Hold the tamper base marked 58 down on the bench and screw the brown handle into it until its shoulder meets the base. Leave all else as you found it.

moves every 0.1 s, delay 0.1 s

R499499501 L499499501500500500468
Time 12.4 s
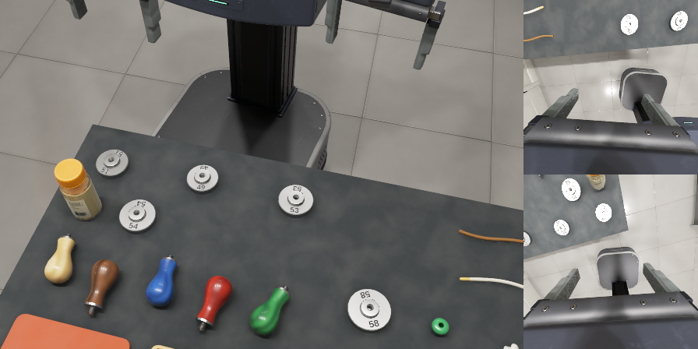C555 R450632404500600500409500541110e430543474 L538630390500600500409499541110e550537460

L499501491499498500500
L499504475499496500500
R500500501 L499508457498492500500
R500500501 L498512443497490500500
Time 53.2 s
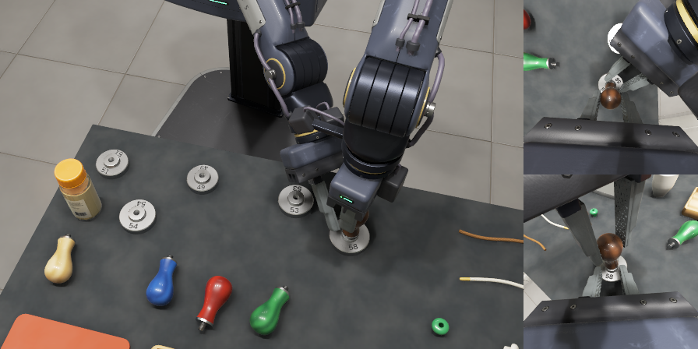C555 R531675349532564430409500458030e480597450 L531664347500600501570500572034e558571412

L500500501500559500500
L500501501500551500500
L500501501500541500510
L500500500500525500500
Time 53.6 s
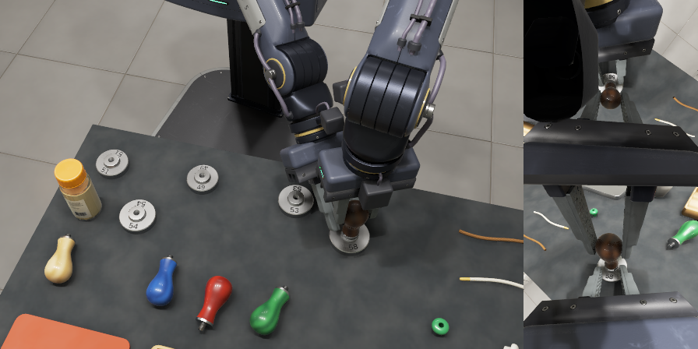C555 R531675349532564430409500458030e480597450 L531664347500600500600500505034e561574412

L500500500500511500500
hold
L499500501
hold
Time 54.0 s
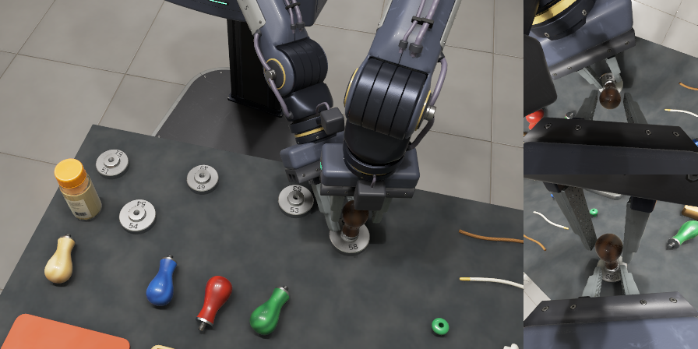C555 R531675349532564430409500458030e480597450 L531664346500600501600500496044e561575412

hold
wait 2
L499499501500481500500e500500500
L499499501500461500500
L499499501499448500500
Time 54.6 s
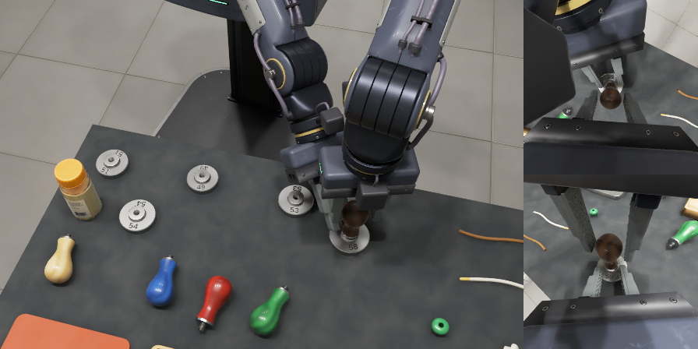C555 R531675349532564430409500458030e480597450 L531664346500600501597500524044e561574412

L500499501499443500500
L500499501500440500500
L500499501500440500500
L500499500500439500500
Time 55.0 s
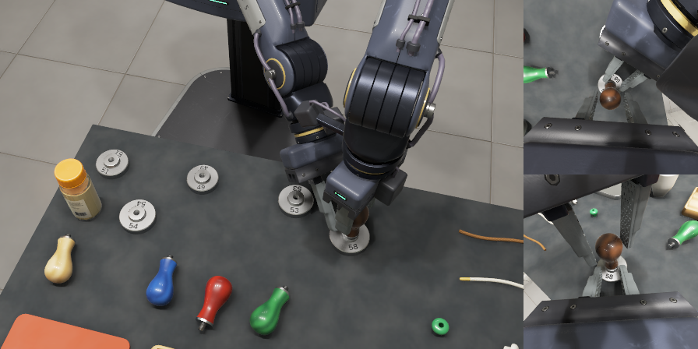C555 R531675349532564430409500458030e480597450 L531664346500600500546500589044e556570412

L500499501500439500500
L499499501500440500500e491495500
L499499501500439500500
L500499501500441500500
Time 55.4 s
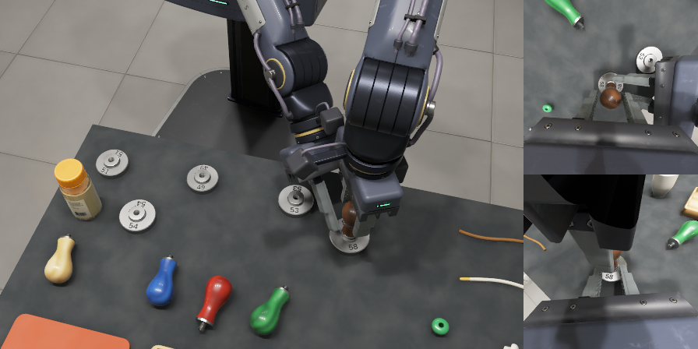C555 R531675349532564430409500458030e480597450 L531664346500600500450500587044e551567412

L500499501499441500500
L500499501499440500500
L500499501500439500500
L499499501500439500500
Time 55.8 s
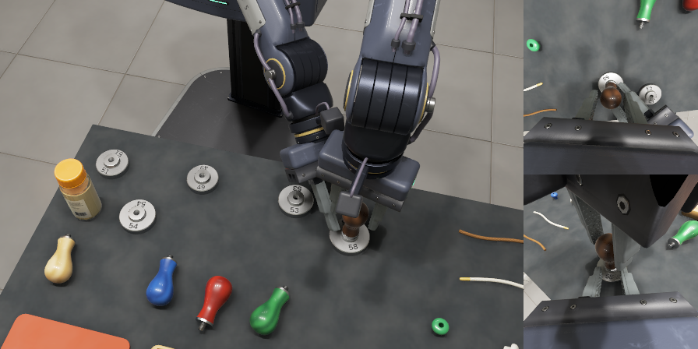C555 R531675349532564430409500458030e480597450 L531664346500600500404500527044e545564412

L499499501500440500500
L500499501500440500500
L500499501500439500500
L499499502499440500500e489498499
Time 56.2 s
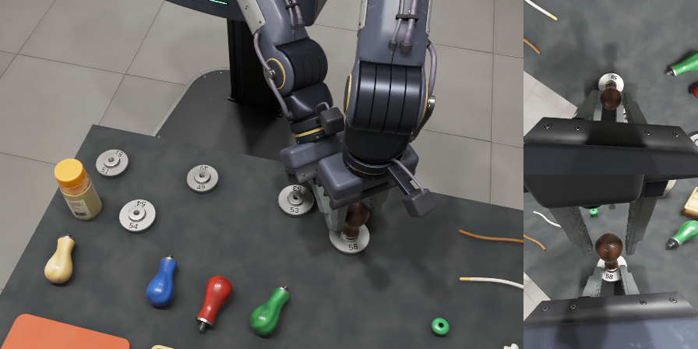C555 R531675349532564430409500458030e480597450 L531664346500600500419501442044e539563412

L499499501499441500500
L500499501499439500500
L500499501500440500500
L500499501500441500500
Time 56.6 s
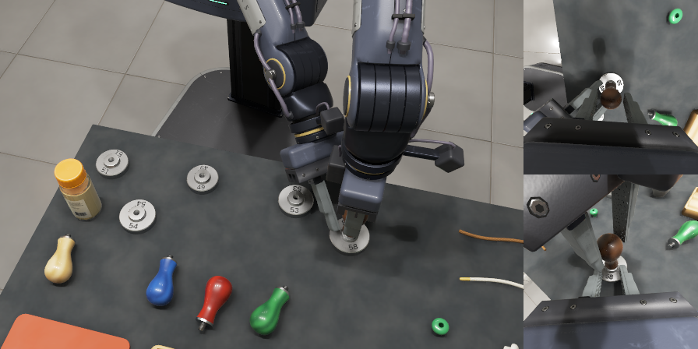C555 R531675349532564430409500458030e480597450 L531664347500600501493501400044e533562412

L499499501499440500500
L499499501499439500500
L499499501499441500500
L500499501500450500500
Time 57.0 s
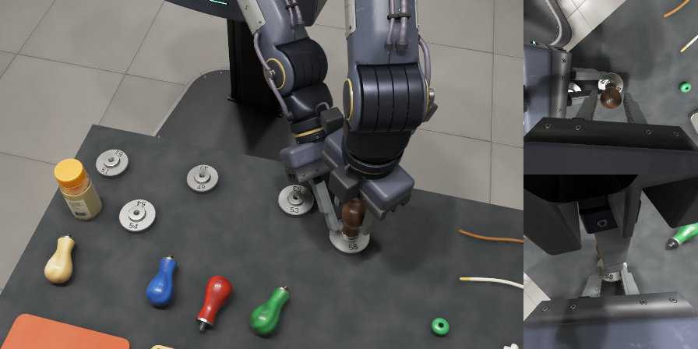C555 R531675349532564430409500458030e480597450 L531664346500600500573500431044e526561411

L500499501500461500477
L500499501500477500500
L499499501499490500500
L500499501499497500500
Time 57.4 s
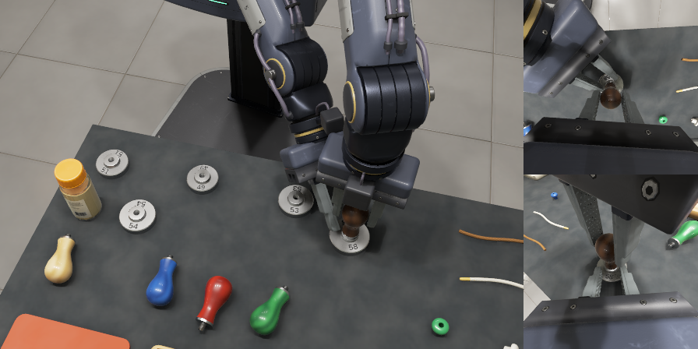C555 R531675349532564430409500458030e480597450 L531664346500600500593500464034e522561411

L500499501500499500500
hold
hold
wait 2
L500499501500520500500
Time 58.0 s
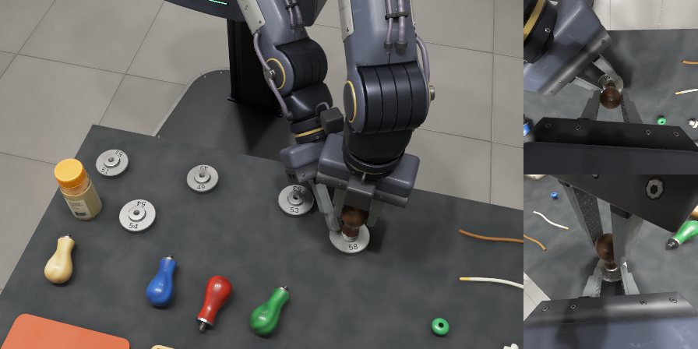C555 R531675349532564430409500458030e480597450 L531664346500600500594500465034e522561411

L500499501500540500500
L500499501500552500500e519500500
L499499501500557500500
L500499501500561500500
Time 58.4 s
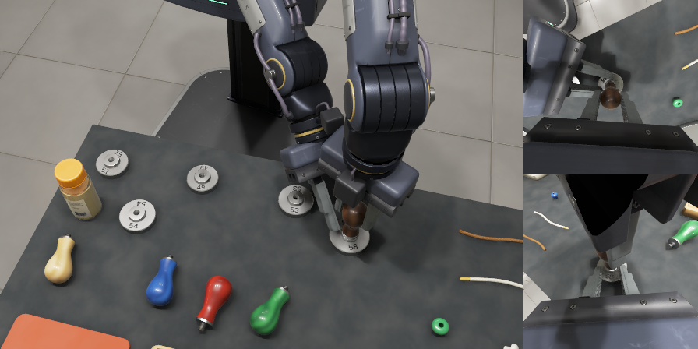C555 R531675349532564430409500458030e480597450 L531664346500600500559500419034e529561411

L499499501500561500500
L499500501500561500500
L499500501500560500500
L499500501501560500500
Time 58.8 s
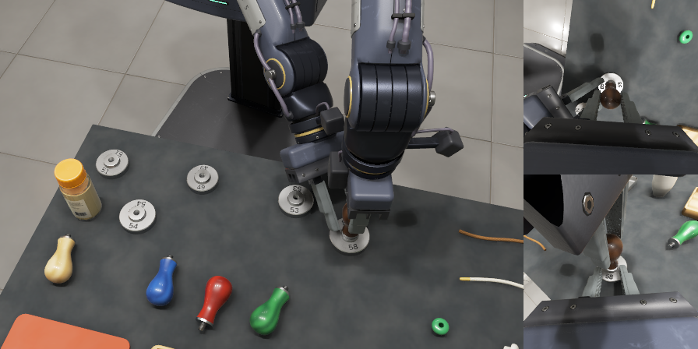C555 R531675349532564430409500458030e480597450 L531664346500600500474500403034e535562412

L499500501501560500500
L500500502500560500500
L500500502500561499500
L500500501501560499500
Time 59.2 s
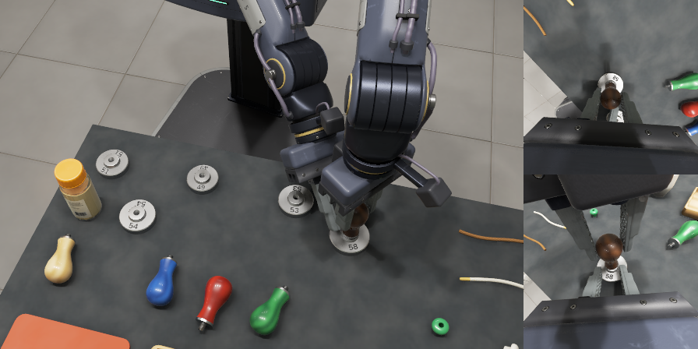C555 R531675349532564430409500458030e480597450 L531664346500600499405500469034e541563412

L500500502501561499500e517508499
L500500502501561499500
L500500501500561499500
L500500501500560499500
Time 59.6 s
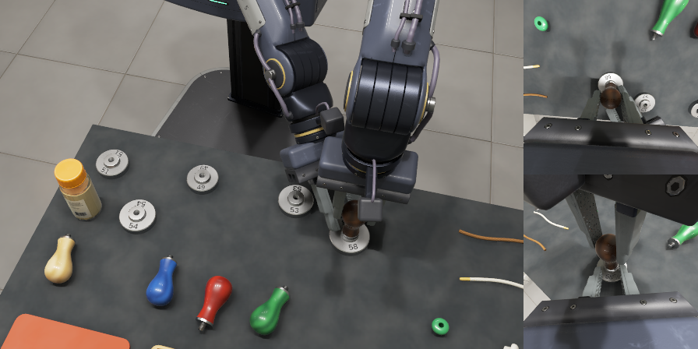C555 R531675349532564430409500458030e480597450 L531664346500600500410500544034e548565412

L500500501500561499500
L500500501500560499500
L500500501500560500500
L500500501500560500500
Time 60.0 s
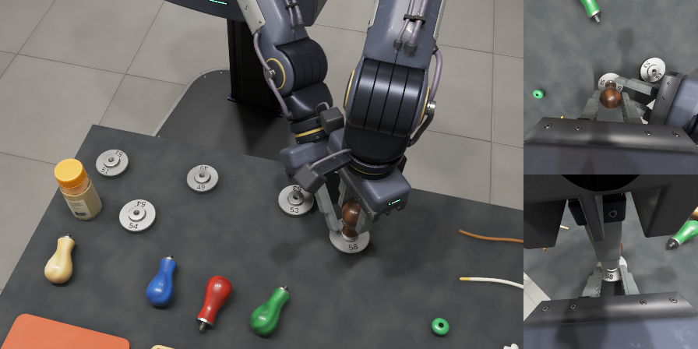C555 R531675349532564430409500458030e480597450 L531664346500600500479500598034e553568412

L500500501500559500500
L500500501500559500500
L500500501500560500500e513510500
L500500501500560500500
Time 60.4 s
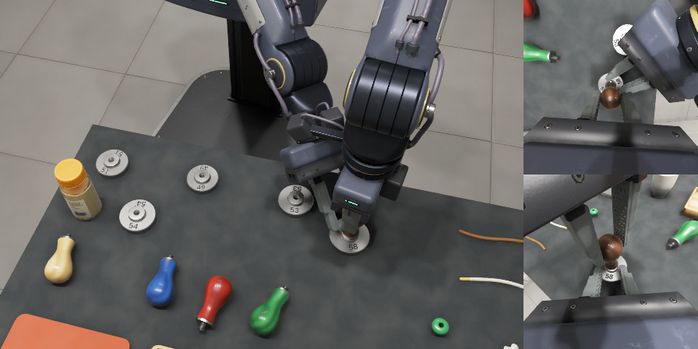C555 R531675349532564430409500458030e480597450 L531664346500600500561500579034e558571412

L500500501500559500500
L500500501500550500500
L499500501500539500510
L499500501500524500500
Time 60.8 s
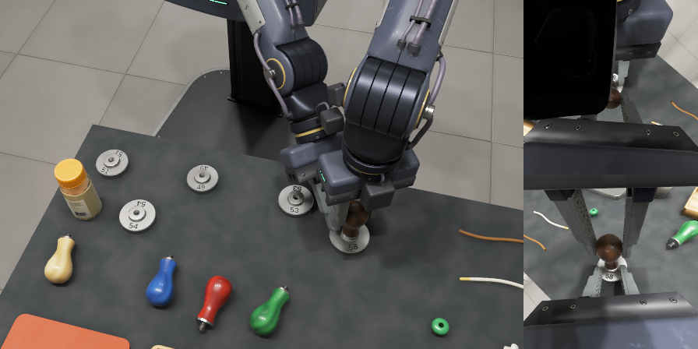C555 R531675349532564430409500458030e480597450 L531664347500600500599500512034e561574412

L499500501500511500500
L499500501500504500500
hold
hold
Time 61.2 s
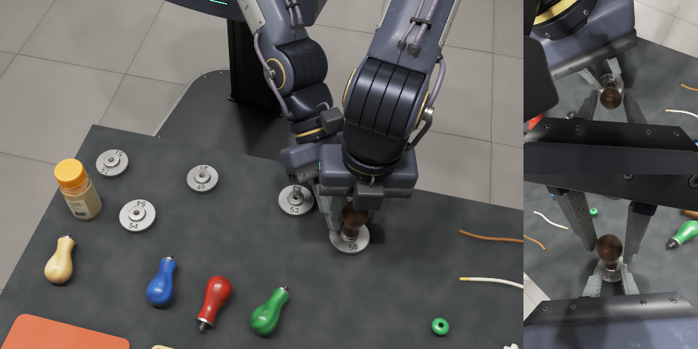C555 R531675349532564430409500458030e480597450 L531664346500600500600500495044e561575412

hold
L500499501
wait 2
L500499501500480500500
L499499501500460500500
L499498501499448500500e494494500
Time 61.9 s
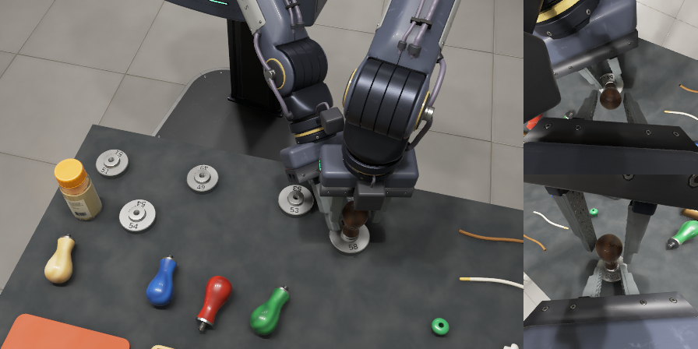C555 R531675349532564430409500458030e480597450 L531665347500600501599500514044e560574412

L499499501499443500500
L500499501500440500500
L500499501500439500500
L500499500499440500500
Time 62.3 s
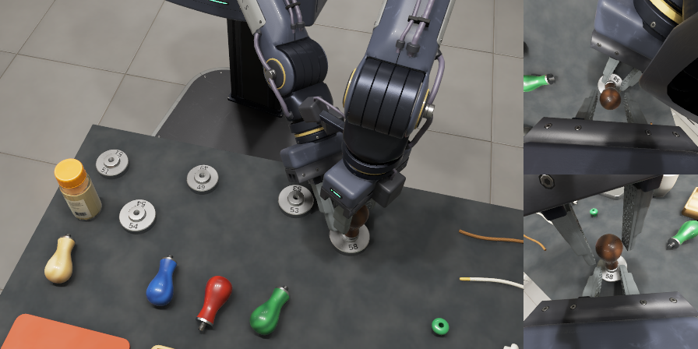C555 R531675349532564430409500458030e480597450 L531664347500600500555500583044e556570412

L500499501500440500500
L499499501500439500500
L499499501500439500500
L499499501500440500500
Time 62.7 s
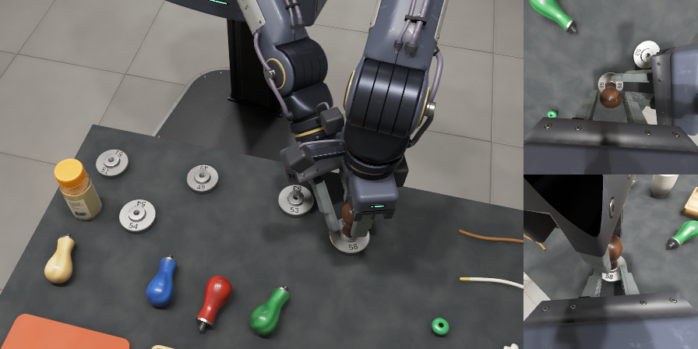C555 R531675349532564430409500458030e480597450 L531664346500600500471500596044e551567412

L500499501499439500500e490496499
L500499501499440500500
L500499501500439500500
L499498501500440500500
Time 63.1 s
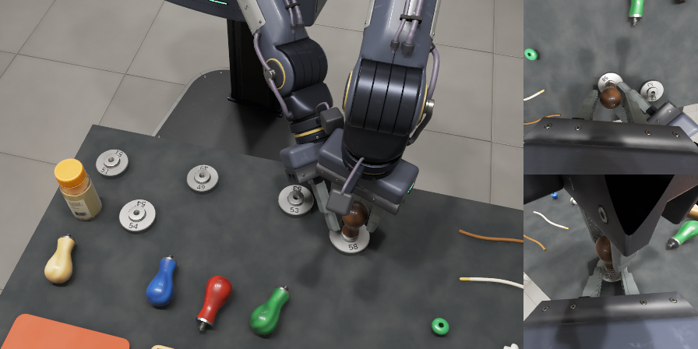C555 R531675349532564430409500458030e480597450 L531664347500600500407500538044e546565412

L500499501500439500500
L500499501499440500500
L500499501499439500500
L499499501500440501500
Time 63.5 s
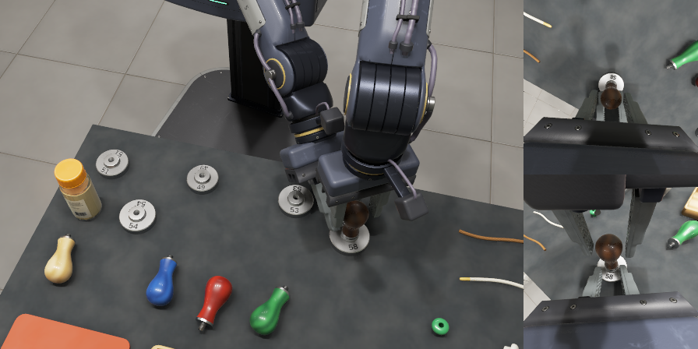C555 R531675349532564430409500458030e480597450 L531664346501600500419500442044e539562412

L499499501500441501500
L500499501500440500500
L500499501500439500500e487499499
L500499501499440500500
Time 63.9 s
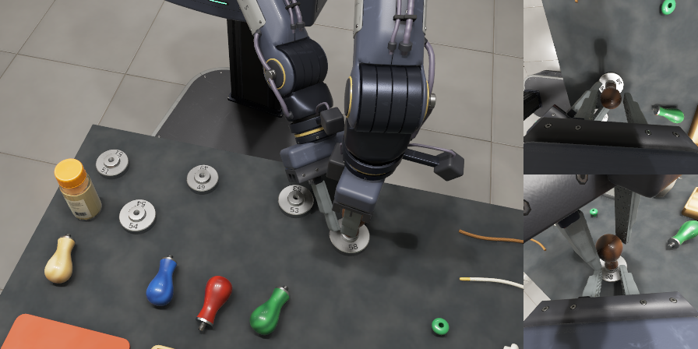C555 R531675349532564430409500458030e480597450 L531664346500600501482501402044e533562412

L500499501499440500500
L499499502500441500500
L499500501500441500500
L499499501500450500500
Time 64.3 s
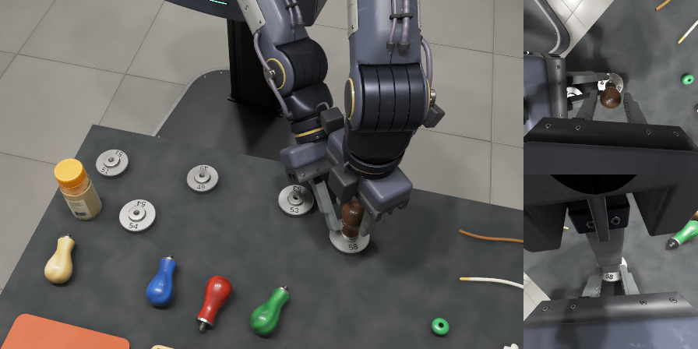C555 R531675349532564430409500458030e480597450 L531664347500600500572500430044e526561411

L500499501500459500477
L500499501500476500500
L500499501500489500500
L500499501
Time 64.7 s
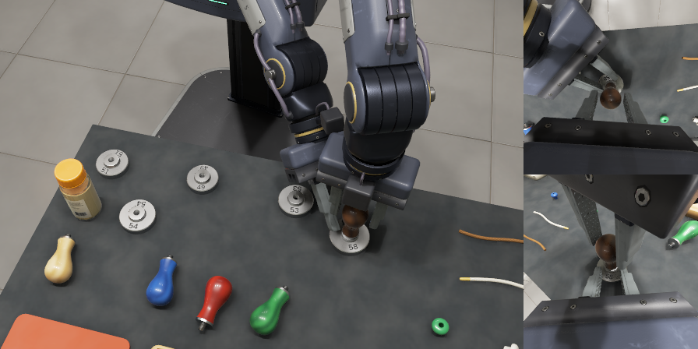C555 R531675349532564430409500458030e480597450 L531664346500600501593501464040e523562411

hold
hold
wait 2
L500499501500520500500
L500499501500540500500e515500500
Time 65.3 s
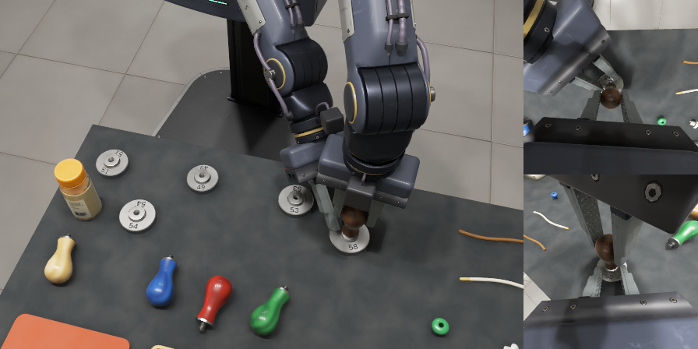C555 R531675349532564430409500458030e480597450 L531664346500600501593501463034e523562411

L500500501500553500500
L500500501500557500500
L499500501500559500500
L499500501500560500500
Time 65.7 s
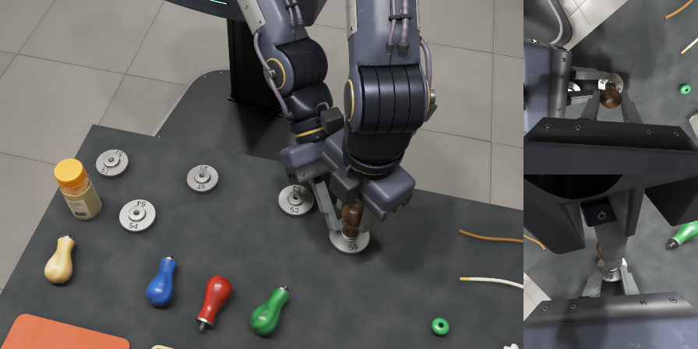C555 R531675349532564430409500458030e480597450 L531664346500600500539500408034e531561411

L499500501500560500500
L499500501500561500500
L500500501500561500500
L500500501500560500500
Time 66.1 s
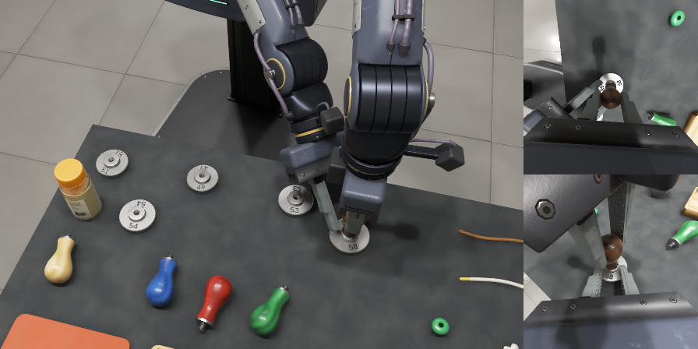C555 R531675349532564430409500458030e480597450 L531664346500600500453500412034e537562412

L499500501500560500500
L499500501500560500500e517506500
L499500501500560500500
L500500502500560500500
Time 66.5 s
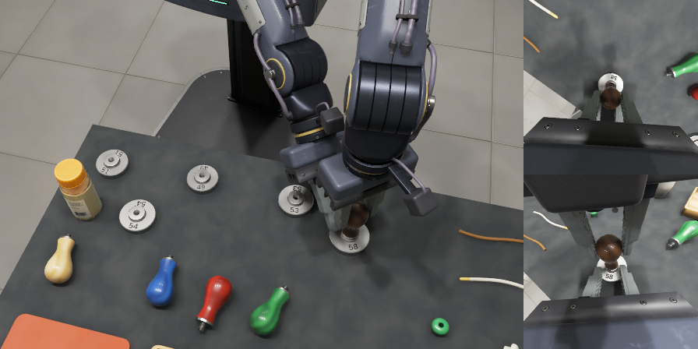C555 R531675349532564430409500458030e480597450 L531664346500600500402500480034e544564412

L500500502500560499500
L500500501501560499500
L500500501501560499500
L500500501500560499500
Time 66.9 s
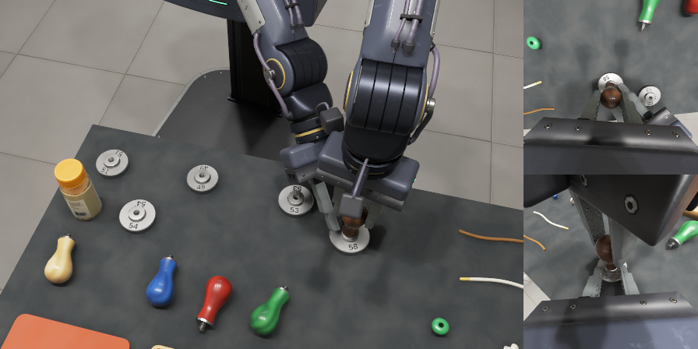C555 R531675349532564430409500458030e480597450 L531664346500600500423500563034e549566412

L500500501500560500500
L500500501500560500500e515509499
L500500501500561500500
L500500501500560500500
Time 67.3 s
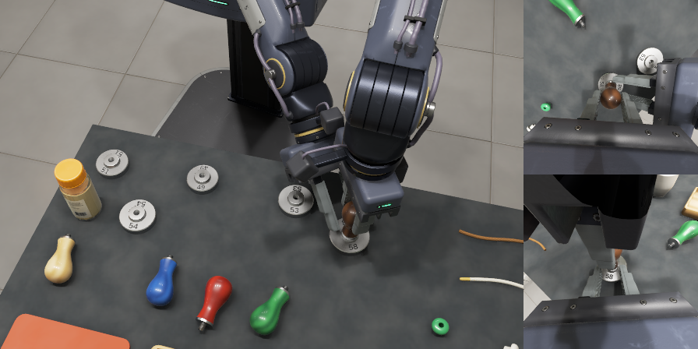C555 R531675349532564430409500458030e480597450 L531664346500600500500500600034e555569412

L500500501500560500500
L500500501500560500500
L500500501500560500500
L500500501500559500500
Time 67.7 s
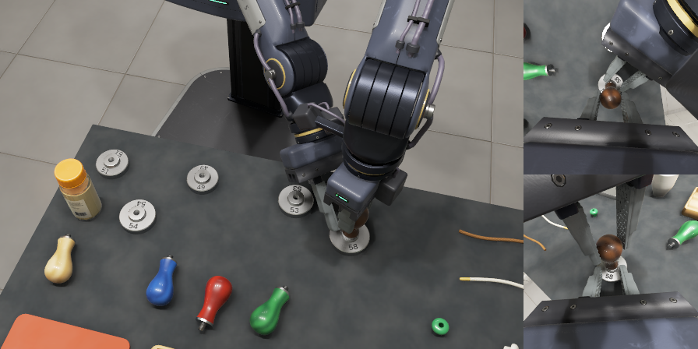C555 R531675349532564430409500458030e480597450 L531664346500600500577500564034e559572412

L500500501500552500500e511511499
L499500501500540500510
L499500501500524500500
L499500501500511500500
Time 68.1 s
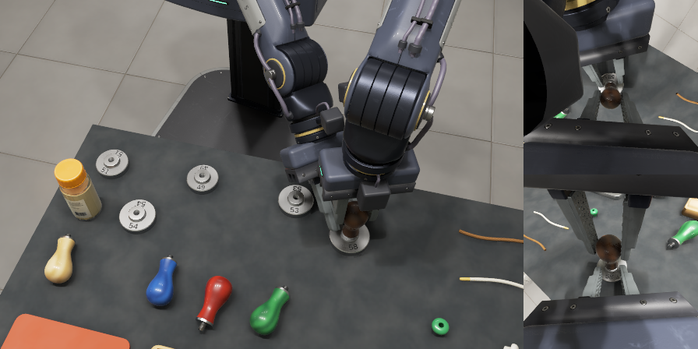C555 R531675349532564430409500458030e480597450 L531664346500600500600500499034e562575412

hold
hold
hold
L500499501
hold
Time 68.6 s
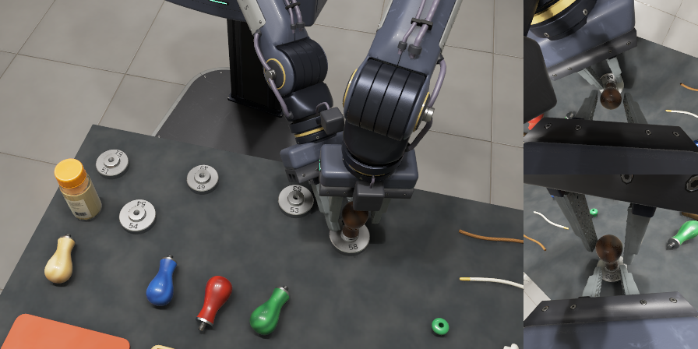C555 R531675349532564430409500458030e480597450 L531665347500600500600500496044e562575412

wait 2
L499499501500481500500
L499499501500461500500
L499499501500448500500
L500499501500442500500
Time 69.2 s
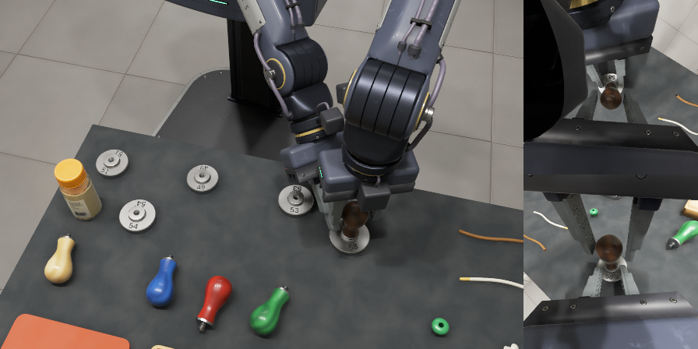C555 R531675349532564430409500458030e480597450 L531665347499600500595500532044e560573412

L500499501499439500500
L500499501500439500500
L500498501500440500500e491495499
L500499500500440500500
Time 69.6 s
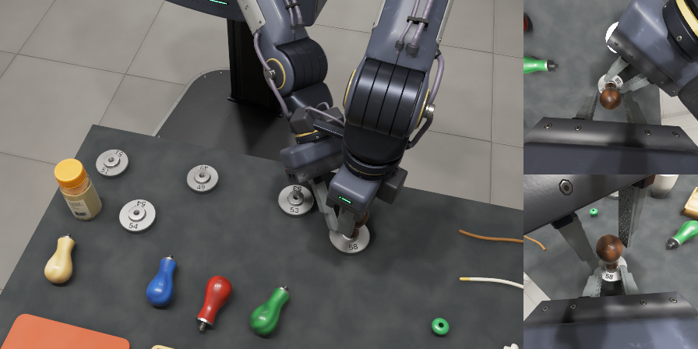C555 R531675349532564430409500458030e480597450 L531665347499600500536500593044e555570412

L500499501500439500500
L499499501500440500500
L499499501500439500500
L500499501500439500500
